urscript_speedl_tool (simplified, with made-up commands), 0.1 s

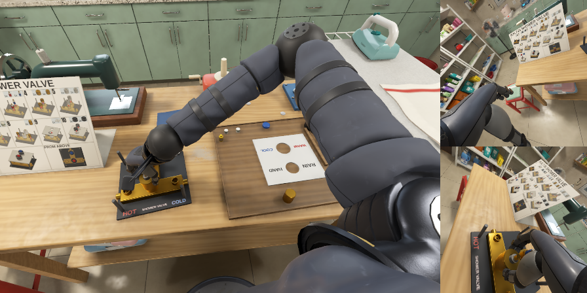R -211 508 309, 0 100 0, -89 0 46, 38, tips 16 19 124, 24 72 125, 6 72 125, -10 43 56, -22 41 51. L -524 280 -102, 0 100 0, 65 0 -76, 96, tips 15 12 123, 21 -106 124, 4 -106 125, -13 -107 122, -28 -104 102. Base. Head -30 50. Camera 594, 0 77 64, 100 0 0

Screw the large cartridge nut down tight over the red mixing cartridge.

right: speedl(in_tool([-0.001, 0.005, 0.004, -0.02, 0.01, 1.94]), a=5)
right: rq_move(194)
right: set_thumb([0.000, 0.000, 0.000])
right: set_index([0.000, 0.000, 0.000])
right: set_middle([0.000, 0.000, 0.000])
right: set_ring([0.000, 0.000, 0.000])
right: set_little([0.000, 0.000, 0.000])
left: speedl(in_tool([0.000, 0.000, 0.000, 0.00, 0.00, 0.00]), a=5)
left: rq_move(0)
left: set_thumb([0.000, 0.000, 0.000])
left: set_index([0.000, 0.000, 0.000])
left: set_middle([0.000, 0.000, 0.000])
left: set_ring([0.000, 0.000, 0.000])
left: set_little([0.000, 0.000, 0.000])
set_base([0.000, 0.000, 0.00])
set_head([0.00, 0.00])
